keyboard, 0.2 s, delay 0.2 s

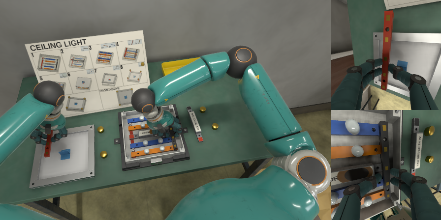R 30 703 402, 37 93 7, 91 -38 17, 18, tips 0 -18 146, 12 17 147, -12 17 147. L -388 657 350, -37 93 -7, 91 38 18, 8, tips 0 12 144, 12 -13 146, -12 -14 146. Base. Camera 738, 1 81 59, 100 -1 0

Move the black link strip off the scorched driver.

R> x10 thumb 0 4 0 index 0 -1 0 middle 0 -1 0 L> x8
